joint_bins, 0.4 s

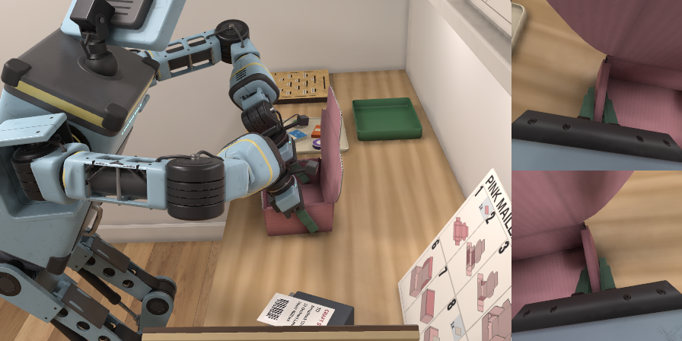R joints 125 25 -109 105 -122 69 -96, 571 -86 22, 50 0 -87, 9 -99 5, 12. L joints 131 30 -116 111 58 -69 94, 556 135 25, 50 6 -87, 6 -100 -4, 10. Torso joints 352. Base. Camera 577 -1160 764, -10 87 -48, 99 7 -8

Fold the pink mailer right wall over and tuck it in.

128 128 128 128 127 128 128 20 128 127 128 127 129 126 130 17 128 128 128 128
